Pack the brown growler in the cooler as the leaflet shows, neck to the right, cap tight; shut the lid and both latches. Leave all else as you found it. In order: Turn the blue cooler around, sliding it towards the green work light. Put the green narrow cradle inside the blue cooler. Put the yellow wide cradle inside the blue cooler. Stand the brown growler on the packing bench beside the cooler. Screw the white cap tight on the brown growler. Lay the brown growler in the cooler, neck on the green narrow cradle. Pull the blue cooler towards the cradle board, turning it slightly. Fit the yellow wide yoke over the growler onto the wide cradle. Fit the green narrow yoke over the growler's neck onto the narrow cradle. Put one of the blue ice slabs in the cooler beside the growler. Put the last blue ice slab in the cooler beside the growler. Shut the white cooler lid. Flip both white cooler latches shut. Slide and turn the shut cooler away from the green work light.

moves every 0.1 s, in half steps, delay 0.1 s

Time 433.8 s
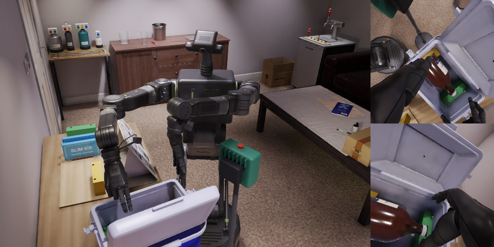C530 R447694459510599507527504404096t515490624i524604625m506605625r490540566l479539560e423652556 L479673476432559457440421485029t555396574i526357597m504347602r483355598l460377585e557639540

R495500519495496503500t500511501i500489501m500488500l500500499 L518488535497504495500
R493500529495492503500t500513500i500486500m500488500 L526482552498506493500
R489502536493492502500t500513500i500488500m500488500 L532480562498508491500
R486502538493492502500t500513500i500489500m500488500 L533478564498510491500
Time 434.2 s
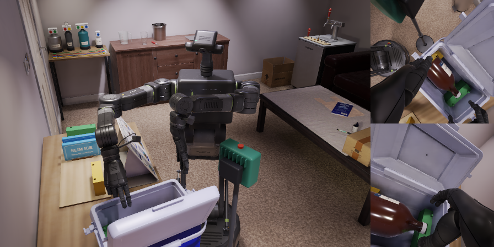C530 R445695464508600503531501405071t515504624i524590625m506592625r490540566l479539559e417653561 L484671484433562459436424489029t555396574i526357597m504347602r483355598l460377585e566635538

R486502540493492502500t500507500i500494500m500488500 L531478565498510491500
R484502537493490502500t500506500i500495500m500495500 L531480565498510491500
R484502537493490502500i500495500m500496500 L532480564496510491500
R487502536496490501500t500506500i500497500r500500499 L532480564496508491500
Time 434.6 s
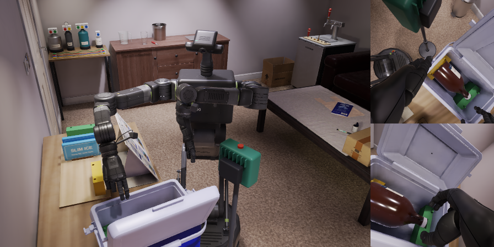C530 R441696472506600498538496408052t515514624i524581625m506581625r490540566l479539559e409655569 L490667499435565462431428496029t555396574i526357597m504347602r483355598l460377585e575631538

R489502536496492501500t500501500 L532478564498508491500
R486504538493492502500t500504500i500497500m500497500 L531480565498510491500
R484502537493492502500t500499500i500499500m500499500 L531480565498510491500
R487502536493492502500 L531480565499510489500
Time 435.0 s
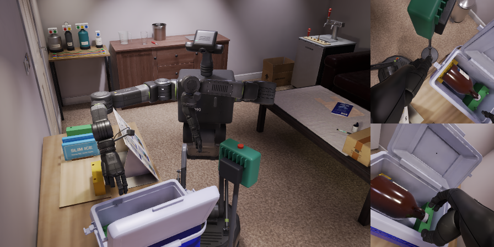C530 R439697478505600495543493410047t515517624i524579625m506579625r490540566l479539559e403656576 L495663510436568464427432501029t555396574i526357597m504347602r483355598l460377585e582626539

R490504531495492503500t500498500 L532478564499508489500
R494508523496494501500 L532480564496508491500
R496512516 L530480561496508491500
R498512508 L528482554498508493500e516464520
